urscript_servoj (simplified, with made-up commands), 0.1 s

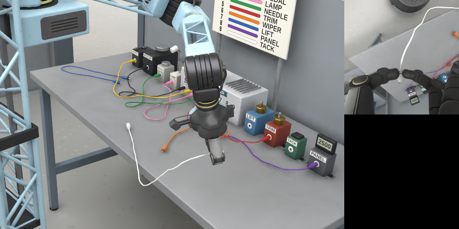R joints 11 108 -76 121 -57 -101 -8, 306 -480 186, 29 3 -96, 55 81 20, 5, tips 0 -17 157, 30 125 157, 0 11 160, -30 123 158. Torso joints 805. Camera -596 -1159 866, 65 61 -45, 70 -72 4
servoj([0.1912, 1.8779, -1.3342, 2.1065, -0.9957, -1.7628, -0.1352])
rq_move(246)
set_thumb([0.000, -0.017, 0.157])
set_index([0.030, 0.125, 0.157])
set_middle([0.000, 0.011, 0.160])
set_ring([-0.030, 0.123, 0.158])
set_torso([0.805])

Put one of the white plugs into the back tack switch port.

servoj([0.3024, 1.8681, -1.4281, 1.9656, -1.0548, -1.8038, -0.1508])
rq_move(255)
set_thumb([0.000, -0.004, 0.149])
set_index([0.030, 0.127, 0.155])
set_middle([0.000, -0.012, 0.144])
set_ring([-0.030, 0.126, 0.155])
